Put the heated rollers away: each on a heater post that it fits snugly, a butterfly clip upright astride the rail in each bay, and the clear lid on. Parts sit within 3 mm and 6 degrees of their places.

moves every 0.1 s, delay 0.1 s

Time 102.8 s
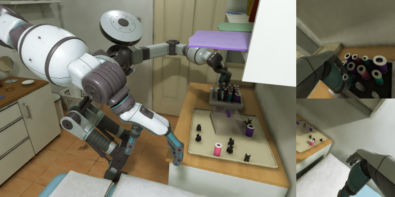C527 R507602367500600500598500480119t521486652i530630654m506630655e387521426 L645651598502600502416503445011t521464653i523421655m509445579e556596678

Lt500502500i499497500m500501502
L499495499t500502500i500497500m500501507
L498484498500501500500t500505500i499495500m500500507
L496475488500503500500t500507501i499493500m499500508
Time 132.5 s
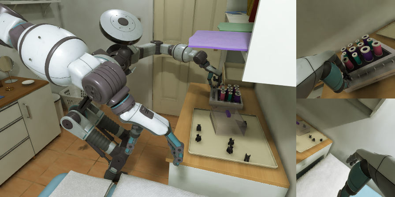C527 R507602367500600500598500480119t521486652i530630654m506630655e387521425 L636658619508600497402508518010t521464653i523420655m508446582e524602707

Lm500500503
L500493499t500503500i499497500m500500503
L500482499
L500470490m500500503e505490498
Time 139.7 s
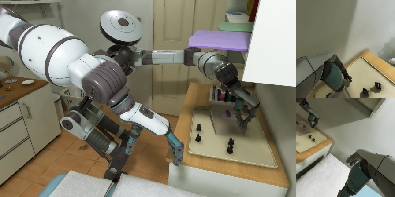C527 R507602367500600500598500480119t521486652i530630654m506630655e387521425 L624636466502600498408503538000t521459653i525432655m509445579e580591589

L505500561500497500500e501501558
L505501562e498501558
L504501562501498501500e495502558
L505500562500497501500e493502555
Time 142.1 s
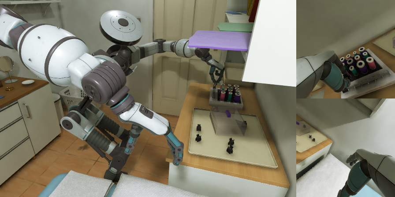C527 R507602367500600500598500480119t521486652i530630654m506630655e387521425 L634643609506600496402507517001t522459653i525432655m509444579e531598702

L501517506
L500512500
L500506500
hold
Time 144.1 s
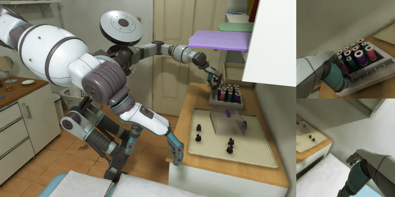C527 R507602367500600500598500480119t521486652i530630654m506630655e387522426 L634657612511599496402512518003t522461653i525430655m509444579e526603705

L499500501498500494500t500501500i500499500
L498500501497500489500t500503500i500498500
L497499501496500486500t500507500i499491500m500501504
L497499501496500487500t499508500i498490500m500502505
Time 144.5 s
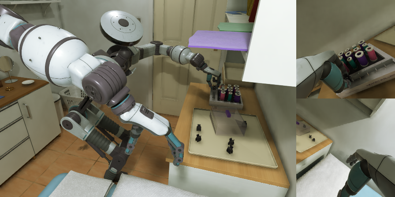C527 R507602367500600500598500480119t521486652i530630654m506630655e387522426 L634657612523597493405524518008t522464653i525427655m509444580e521604708

L498500501497500491500t499504500m500501509
Lt500499500m500500506
Lm500500503
Lt500497500m500500503
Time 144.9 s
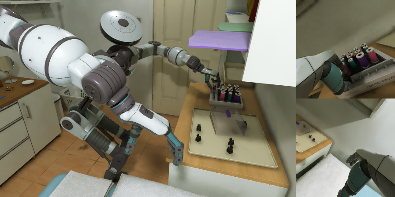C527 R507602367500600500598500480119t521486652i530630654m506630655e387522426 L634657612531595490407532517014t522467653i523419655m509446588e518605710

Lt500497500
L500493499t500502500i500497500m500500503
L500482497m500500503e501492500
L499471486500502501500
L496467470501505503500i499499500
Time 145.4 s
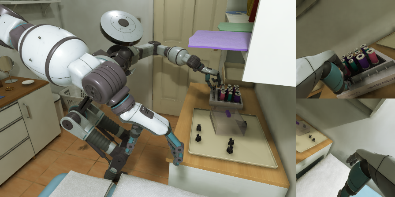C527 R507602367500600500598500480119t521486652i530630654m506630655e387521426 L634652611531595490407532517016t521468653i523416655m509446592e519603709

L494471454501508504500
L494479445502508503500
L493488441502508503500e539496473
L492493440502508504500e539495472
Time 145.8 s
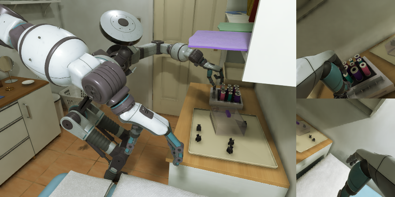C527 R507602367500600500598500480119t521486652i530630654m506630655e387521426 L631642593526596489408528527017t521468653i523416655m509446593e532601701

L492495440501508504500e538496470
L493498440501508503500e538499466
L493499439502508503500e539499462
L493500439502508503500e538498460
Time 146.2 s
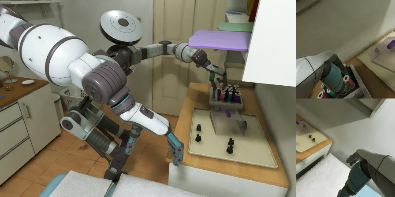C527 R507602367500600500598500480119t521486652i530630654m506630655e387521426 L628640568520597489410523537017t521468653i523416655m509446593e548600688

L492500439502508503500e536498459
L492499439501508503500e533497458
L492500439502508503500e532497455
L493500439502508503500e531497451
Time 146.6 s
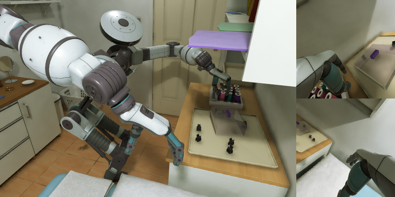C527 R507602367500600500598500480119t521486652i530630654m506630655e387521426 L625640547515598490413518547017t521468653i523416655m509446593e559599675

L493500439502508503500e528497452
L492500439502508502500e526496449
L492499439502508502500e523496449
L491499439502508502500e521497446
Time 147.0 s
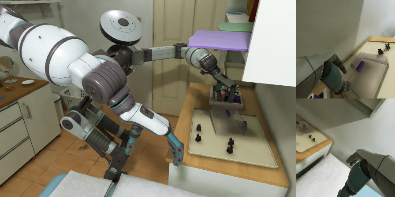C527 R507602367500600500598500480119t521486652i530630654m506630655e387521426 L622640522509599492419513557017t521468653i523416655m509446593e570598654

L492499439502508502500e518496446
L492501439502508502500e516496444
L493500439502508502500e513497443
L492500439502508502500e510498443
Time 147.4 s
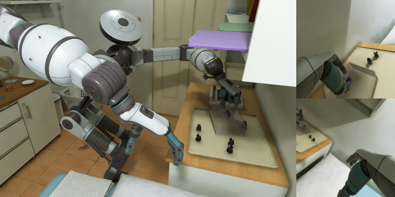C527 R507602367500600500598500480119t521486652i530630654m506630655e387521426 L619640497505600494425508566017t521468653i523416655m509446593e578596632

L492500439502508502500e507498441
L492504440502508502500e504499442
L493507446502507501500
L495513457502505501500
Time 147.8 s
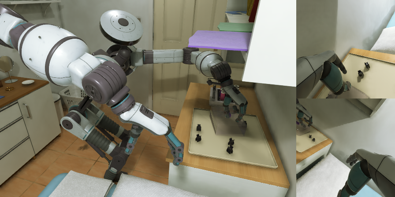C527 R507602367500600500598500480119t521486652i530630654m506630655e387521426 L615641473501600498433502574017t521468653i523416655m509446593e581595608

L497517473501503500500
L499518488
L500514498
hold
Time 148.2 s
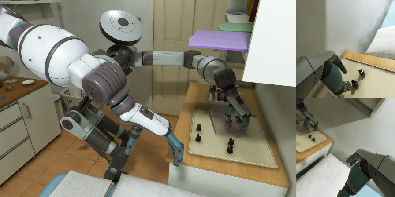C527 R507602367500600500598500480119t521486652i530630654m506630655e387521425 L613647460500600501437500578017t521468653i523416655m509446593e581598594

hold
hold
hold
hold
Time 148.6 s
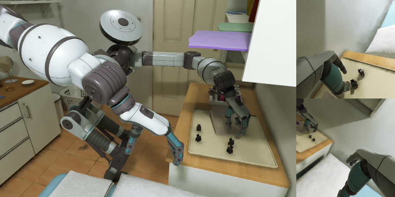C527 R507602367500600500598500480119t521486652i530630654m506630655e387521425 L614649460500600500437500577017t521468653i523416655m509446593e581599595

hold
L500511501e500503502
L500523501e500509502
L500534500e500516501
L500535500t500499500i500502500e500518499
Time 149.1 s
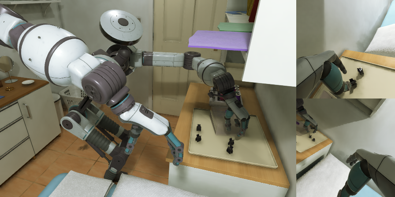C527 R507602367500600500598500480119t521486652i530630654m506630655e387521425 L613654461500600500437500577017t521468653i523416655m509446593e581602595

L500530500t500496500i501506500
L500519500
L500509500t500496500i501506500
Lt500497500i501505500
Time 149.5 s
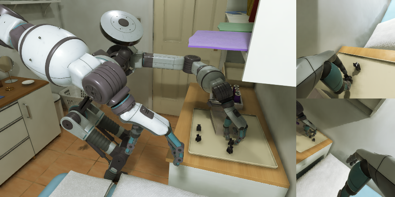C527 R507602367500600500598500480119t521486652i530630654m506630655e387521426 L614665461500600500437500577011t522465653i523421655m509446593e580607595

Lt500497500i501505500
Lt499497500i500505500
Lt499496500i500505500
Lt500496500i500506500
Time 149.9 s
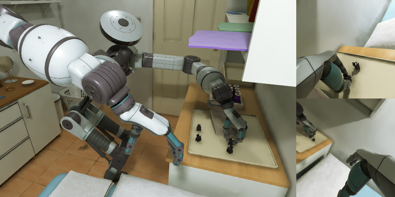C527 R507602367500600500598500480119t521486652i530630654m506630655e387521426 L614665461500600500437500577005t522462653i524427655m509446593e580607595

Lt500499500i500503500
Lt501497499i501505498m500500499
Lt501492498i501509497m500500497
Lt501488497i502511496m500501496
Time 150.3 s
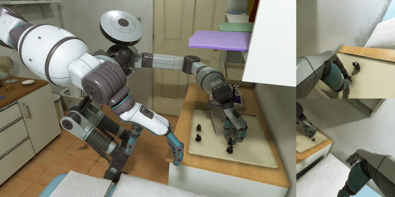C527 R507602367500600500598500480119t521486652i530630654m506630655e387521426 L614665461500600500437500577002t521461653i524430655m509446592e580607595

Lm500500496
L500493500t501488497i502511497m500500496
L500481500500499501500m500500496
L500466504500497500500t502488497i502511496m500500496e501481504
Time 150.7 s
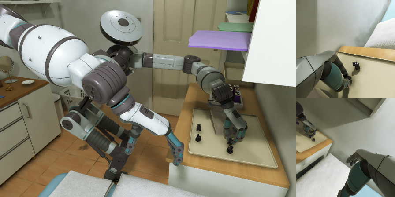C527 R507602367500600500598500480119t521486652i530630654m506630655e387521426 L614665461500600500437500577000t521459653i525431655m509446587e580607595

L501454512500495500500m500500496e501473511
L502451524499493500500e501472522
L505455537499492500500m500500496e501475532
L506466548500493500500e500482541
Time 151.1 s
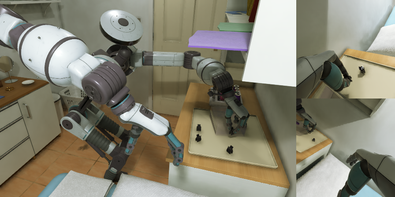C527 R507602367500600500598500480119t521486652i530630654m506630655e387521425 L614648465500600499432501573000t521459653i525431655m509446582e581598600

L508476555500493500500e498488547
L508484559500492500500m500498499e495492552
L507491560500492500500e493496552
L507496561500492500500e490497554
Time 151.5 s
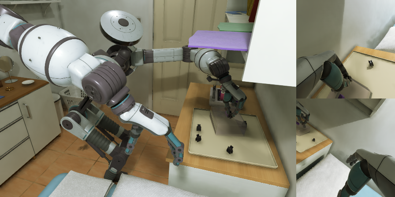C527 R507602367500600500598500480119t521486652i530630654m506630655e387521425 L617637486501600498425503566000t521459653i525431655m509445579e580593618

L508500561500492501500e488500553
L509500561500492501500e486499550
L508501561501493500500
L508500561501493500500
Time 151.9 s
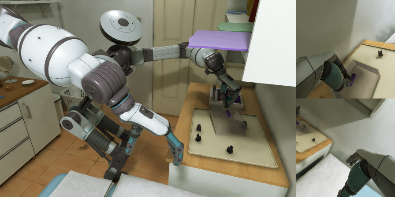C527 R507602367500600500598500480119t521486652i530630654m506630655e387521425 L620636513502600497417503556001t521459653i525431655m509444579e574592645

L508500561500492500500e479501549
L508500561500492500500e477501548
L508500561500492500500e475500546
L508501560500492500500e474501543
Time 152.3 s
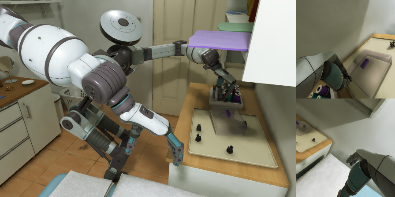C527 R507602367500600500598500480119t521486652i530630654m506630655e387521425 L623636535503600497412504548001t521459653i525431655m509444579e567593660

L508500560500492500500
L507501560500493500500
L507500561500493500500e470503538
L508501561500492500500e469500536
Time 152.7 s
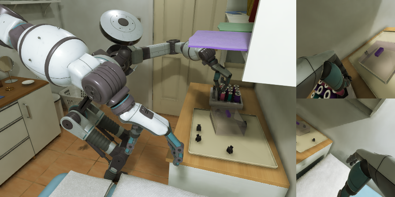C527 R507602367500600500598500480119t521486652i530630654m506630655e387521425 L627636562504600496407505537001t521459653i525431655m509444579e553595682

L508501561500492500500e468501534
L508504560500492500500t503488497e468501531
L507509559501492500500
L507516554501493499500
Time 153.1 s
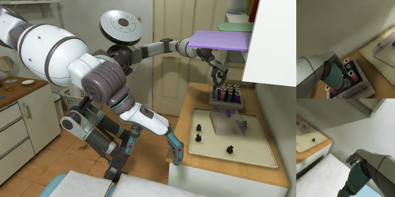C527 R507602367500600500598500480119t521486652i530630654m506630655e387521425 L629637584504600496404505528001t521459653i525431655m509444579e543595692

L506522546500493499500
L504525533500495500500
L502523518500497500500
L501518506
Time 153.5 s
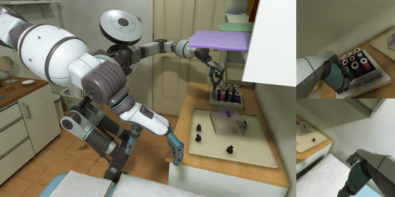C527 R507602367500600500598500480119t521486652i530630654m506630655e387521425 L632644603505600497402506519000t522459653i525431655m509444579e533598701

L500511500
L500506499
hold
hold
